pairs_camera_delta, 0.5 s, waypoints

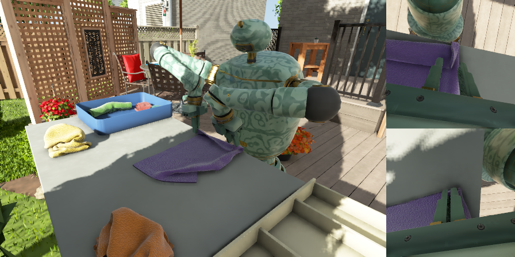R 13 6 1007, 4 95 31, 72 -25 64, 3. L 152 48 846, 35 71 61, 61 32 -73, 28. Base. Camera 1232, 1 -92 -39

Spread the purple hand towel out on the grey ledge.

R: position x=+0 y=+0 z=+0 rotation rx=-0.1 ry=+0.1 rz=+0.2 grip=-1 | L: position x=+10 y=+19 z=+18 rotation rx=-0.4 ry=-1.2 rz=-1.1 | base forward=+0 left=+0 turn_left=+0.0
